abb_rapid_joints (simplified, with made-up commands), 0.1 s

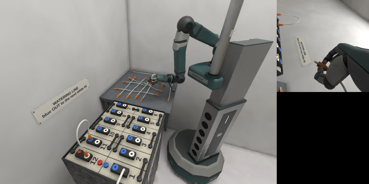R joints -77 55 135 -106 -33, 178 497 1024, 51 76 -41, -31 61 73, 1, tips 21 35 106, 19 56 108, 6 45 63. Torso joints 744. Base. Camera -580 872 1479, 78 -31 -54, -37 -93 -1
MoveAbsJ [-77.3,55.0,135.1,-106.3,-33.2], v10, fine, tool0;
g_MoveTo 1.1;
Set_thumb [21.3,34.5,105.6];
Set_index [18.5,56.3,108.0];
Set_middle [6.4,44.9,62.5];
Set_torso [744.5];
Set_base [0.0,0.0,0.0];

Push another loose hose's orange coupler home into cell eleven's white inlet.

MoveAbsJ [-75.7,50.4,136.5,-108.1,-40.5], v300, fine, tool0;
g_MoveTo 0.0;
Set_thumb [20.3,50.5,95.6];
Set_index [22.5,37.3,96.1];
Set_middle [6.4,45.9,60.6];
Set_base [-0.1,0.0,0.0];
